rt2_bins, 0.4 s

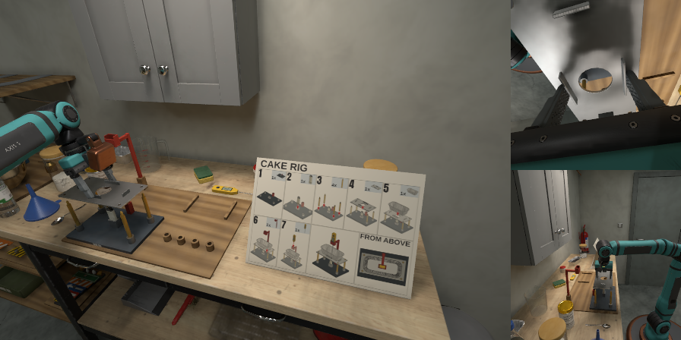R 512 -2 177, -5 -28 -96, 98 -18 0, 79. Base. Camera -114 -593 611, 86 14 -49, 14 -99 -5

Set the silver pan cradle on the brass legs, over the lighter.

0 128 128 126 128 128 128 94 128 128 128
